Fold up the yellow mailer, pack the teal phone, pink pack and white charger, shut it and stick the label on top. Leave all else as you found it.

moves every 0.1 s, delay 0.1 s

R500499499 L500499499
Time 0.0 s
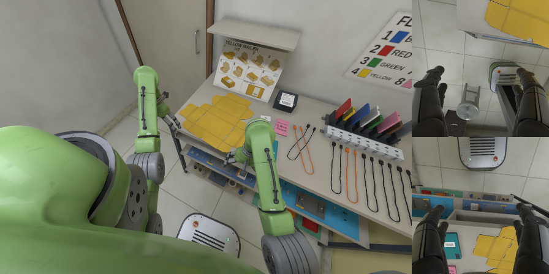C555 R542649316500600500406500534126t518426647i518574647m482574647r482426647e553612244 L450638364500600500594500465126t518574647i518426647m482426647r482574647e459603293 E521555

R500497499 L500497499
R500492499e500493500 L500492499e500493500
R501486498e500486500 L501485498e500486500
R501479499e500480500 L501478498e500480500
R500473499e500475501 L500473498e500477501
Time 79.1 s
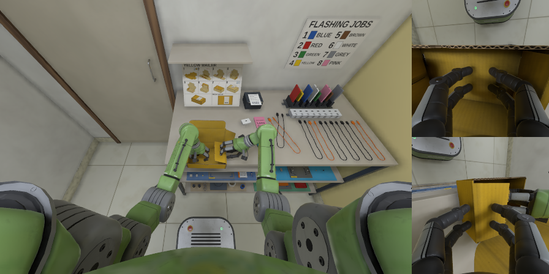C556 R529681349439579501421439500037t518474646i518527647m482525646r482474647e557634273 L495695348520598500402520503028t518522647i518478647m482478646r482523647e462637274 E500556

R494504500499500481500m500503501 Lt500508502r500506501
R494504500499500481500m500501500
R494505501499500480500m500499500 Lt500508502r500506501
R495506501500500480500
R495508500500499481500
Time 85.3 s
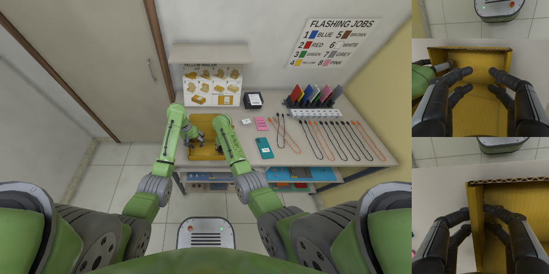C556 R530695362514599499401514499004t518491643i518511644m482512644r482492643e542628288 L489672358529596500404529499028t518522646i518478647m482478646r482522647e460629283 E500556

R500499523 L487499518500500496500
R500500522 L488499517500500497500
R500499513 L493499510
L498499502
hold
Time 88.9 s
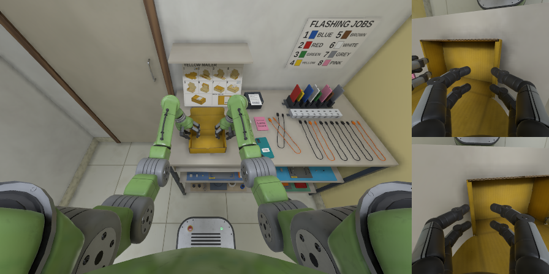C556 R526675374479598500402479498036t518474646i518526646m482526646r482474647e547620297 L483675374534594500406534498035t518526646i518474647m482474647r482526647e458623296 E500556

R495497499500500510500
hold
R499499499500500501500
hold
hold
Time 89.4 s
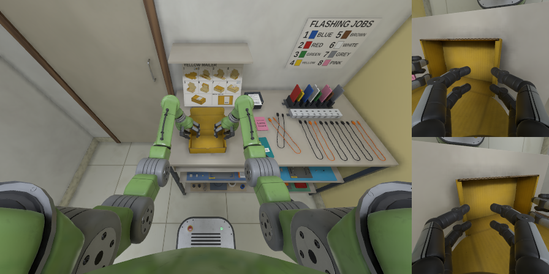C556 R524674374466594499406466499036t518474646i518526646m482526646r482474647e550620297 L483675374534594500406534498035t518526646i518474647m482474647r482526647e458623296 E500556

R501507498500498500500 L501507497500498499500
R501513498500497500500 L501513494500497499500
R501513498 L500514495
R500510499t500499501 L500511497
R499510498 L501511497t500502501
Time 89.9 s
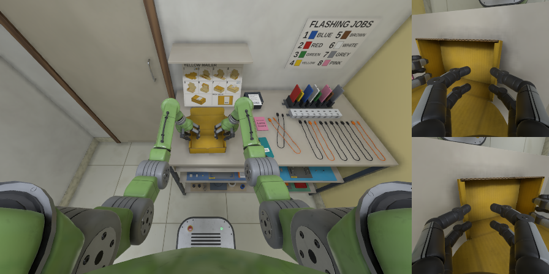C556 R524678375466594499406466496033t519476645i518526646m482526646r482475646e550621299 L483678374534594502406534496033t518524645i518474647m482474647r482524646e457625296 E500556

Rt500496502r500497501 L502511498499500500500t500503502
Rt500494502 Lt500505503r500505502
Rt500493502r500496502 Lr500506502
Lt500507503r500507502
R500505498t500492502r500495502 L502508497t500508503r500508502
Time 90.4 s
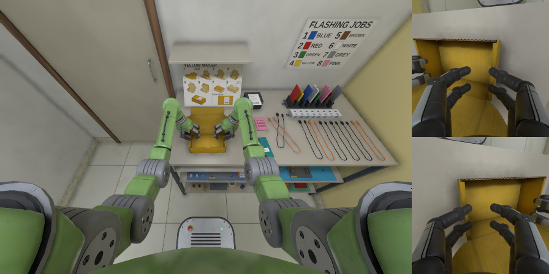C556 R524678376467594499406467496032t519478645i518526646m482526646r482476645e550621300 L482678375533594502406533496031t518522645i518474647m482474647r482522646e458625298 E500556

R504494496t500491502 L498497494
R510483492t500491502r500495502 L492485490t500509503r500509502
R521480485t500493502 L481482484t500505502r500505501
R530484478t500502500r500501500 L471484477t500498499r500499500
R535489474t500505499r500502499e513507483 L466489472t500496499r500496499
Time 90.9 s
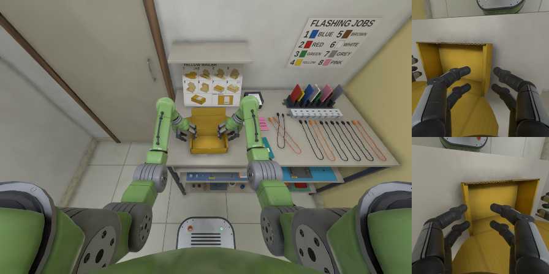C556 R530673370466594498406466496041t518469648i518526646m482526646r482471647e552620294 L477673368534594501406534496040t518531648i518474647m482474647r482530648e456625291 E500556

R533491476 L468491475t500496498e489507484
R520495486 L480495486t500498499
R507499496r500501500 L493499496
hold
L500500500
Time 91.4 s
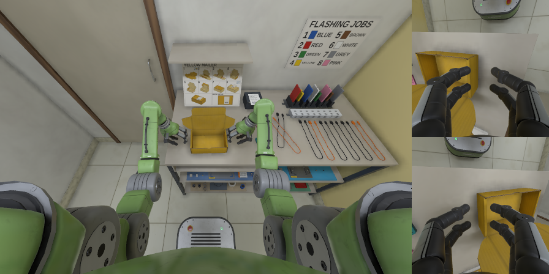C556 R541670364466594499406466496036t518474647i518526646m482526646r482474646e557623289 L466670361534594502406534496035t518526646i518474647m482474647r482527647e451628285 E500556

Ri500501500
Rt500489502i500512502m500512502r500488502
Rt500463501i500538501m500537501r500463501
Rt500440490i500557492m500558492r500439491
Rt500440479i500563480m500563480r500438480
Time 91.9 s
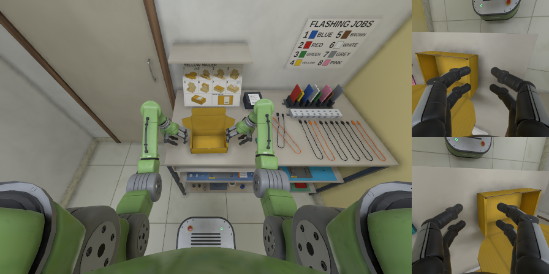C556 R541670364466594498406466496082t518450649i518548649m482548649r482452650e557623288 L466670361534594501406534496035t518526646i518474647m482474647r482527647e451628285 E500556

Rt500461479i500544480m500544480r500457480
Rt500482487i500523486
Rt500490492
hold
hold
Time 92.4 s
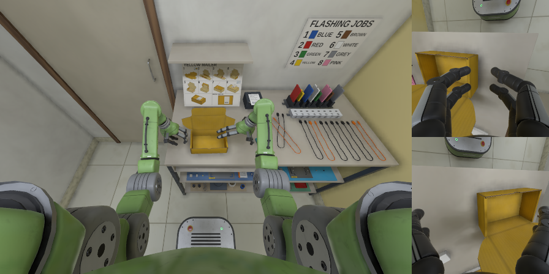C556 R541670363466594498406466496126t518400628i518602629m482602629r482398629e557623288 L466671361534594501406534496035t518526646i518474647m482474647r482527647e451628284 E500556

R514504499498511498500t500503502i500497502m500497502r500503502 L481499496505497507500
R528508500496523495500t500505504i500494504m500494504r500505503 L462500494509494514500
R534510500496528494500r500505503 L455499492510492516500
R534509500496528494500t500504504i500495503m500495503r500505503 L454499492510492517500
R534510500496528494500t500506504i500491506m500490506r500509506 L454500492510493517500
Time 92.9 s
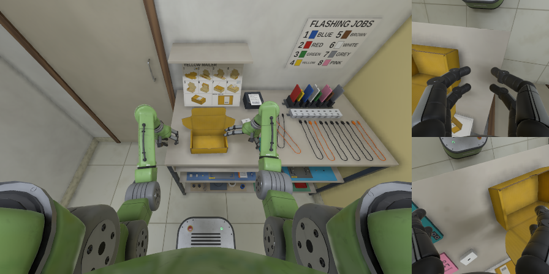C556 R553674364472596503408473528126t518403631i518597632m482597632r482403632e559624287 L451670359516598515402517490036t518526646i518474647m482474647r482527647e451632278 E500556

R533510501496527494500t500502502i500498501m500498501r500502501 L457501493510493516500
R533510501496527494500 L472500496506495511500
R533510501496528494500
R533510501495528494500
R534510501495527494500 L500500499
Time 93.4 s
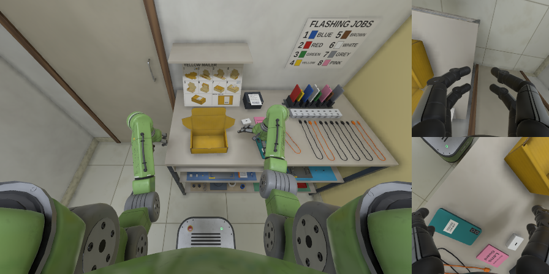C556 R571679366485599506432486572126t518406633i518594634m482594634r482406634e563624287 L436671357496597525401500483036t518526646i518474647m482474647r482527647e451636270 E500556

R533509501496527494500
R533509500496528493500
R533509500496527493500
R530509501496525494500
R519505501498516496500
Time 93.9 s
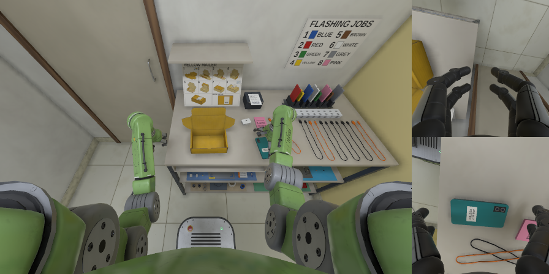C556 R589685367498600501476499597126t518406633i518594634m482594634r482406634e567621292 L436671357496597525401500483036t518526646i518474647m482474647r482527647e451636269 E500556

hold
R500499498
hold
hold
R499499499500500500500
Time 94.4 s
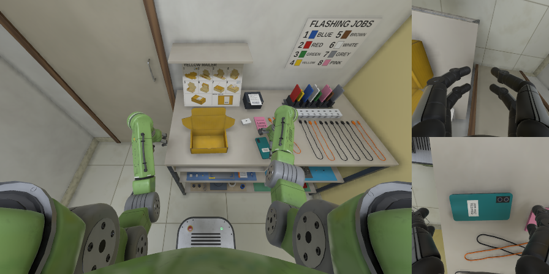C556 R593686367500600500485500599126t518406633i518594634m482594634r482406634e569620294 L436671357496597525401500483036t518526646i518474647m482474647r482527647e451636269 E500556

R500509500
R501525500
R501531499
R501523499
R500512499
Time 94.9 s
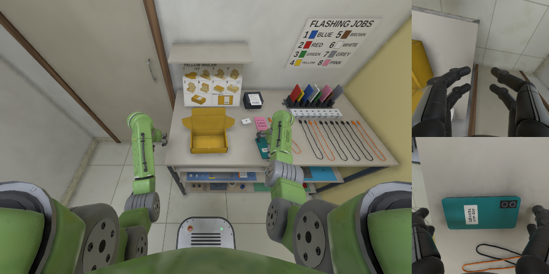C556 R593696367500600499485501599126t518406633i518594634m482594634r482406634e569622295 L436671357496597525401500483036t518526646i518474647m482474647r482527647e451636269 E500556

hold
hold
hold
hold
R500500500500499500500
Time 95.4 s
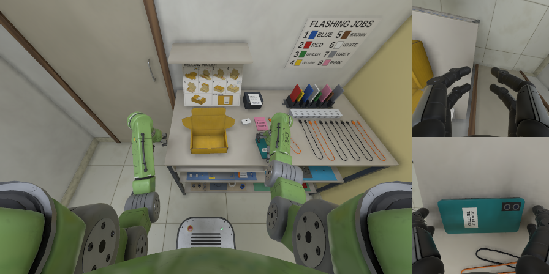C556 R593698367500600500485500599126t518406633i518594634m482594634r482406634e569623295 L436671357496597525401500483036t518526646i518474647m482474647r482527647e451636269 E500556

Rt500504503i500497502m500497502r500503502
R500499499t500510507i500492506m500492506r500509506
Rt500513509i500488508m500488508r500512508
Rt500512508m500489507r500511507
Rt500510507i500488507m500487508r500512508
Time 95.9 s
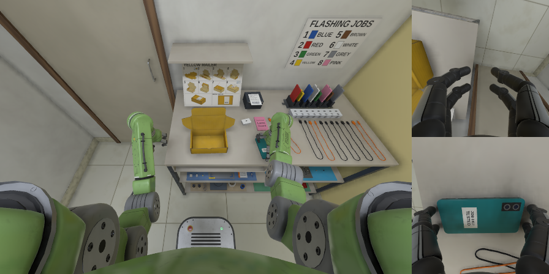C556 R593698367500600500484500599126t518417641i518586640m482586640r482415640e569623295 L436671357496597525401500483036t518526646i518474647m482474647r482527647e451636269 E500556

Rt500509504i500488506m500488506r500511506
Rt500498499i500499501m500499501r500499500
Rt500502500i500495502m500495502r500504501
Rt500506501i500489504m500489504r500510503
Rt500510503i500486505m500485505r500515505
R500499498
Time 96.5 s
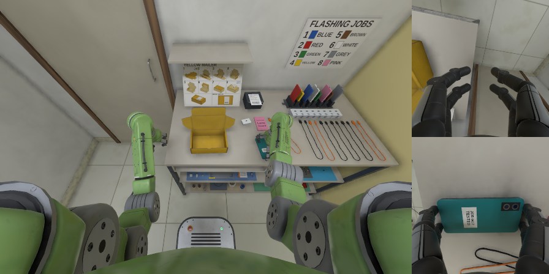C556 R593698368500600500484500599126t518419643i518582642m482582642r482419642e569623295 L436671357496597525401500483036t518526646i518474647m482474647r482527647e451636269 E500556

R500497498
R500494499
R499488500
R499482500
R499475499
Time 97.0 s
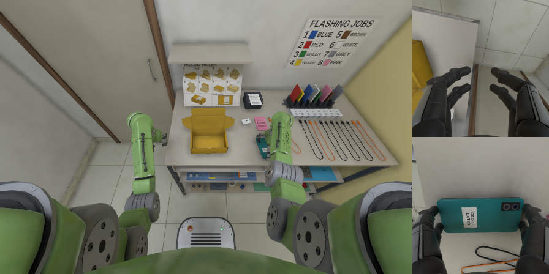C556 R593696367500600500484500599126t518420643i518581642m482581642r482420642e569622294 L436671357496597525401500483036t518526646i518474647m482474647r482527647e451636269 E500556

R500471499
R500480499
hold
hold
hold
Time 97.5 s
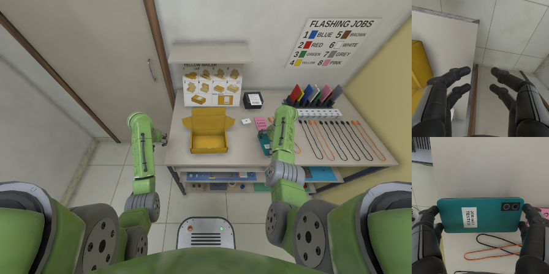C556 R593686368500600500484500599126t518420643i518581642m482581642r482420642e569620294 L436671357496597525401500483036t518526646i518474647m482474647r482527647e451636270 E500556

R476488495500489500500e489505492
R451477490500478500500e478509484
R440474488500474500500t500510504m500487505e475506484
R439475489500473500500e477499488 Le500502501
R440479494499472500500e479497495
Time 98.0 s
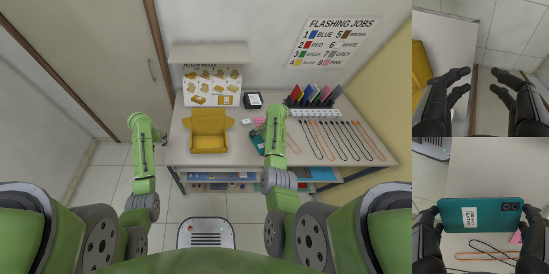C556 R577680364500600500460500592126t518420643i518581642m482581642r482420642e561623288 L436671356495597525401500483036t518526646i518474647m482474647r482527647e450637269 E500556

R440483498499471501500e480497502
R441486503499471501500e480495507
R441488506499471501500e480493511
R441490507499471501500e479492514
R441490508500471501500
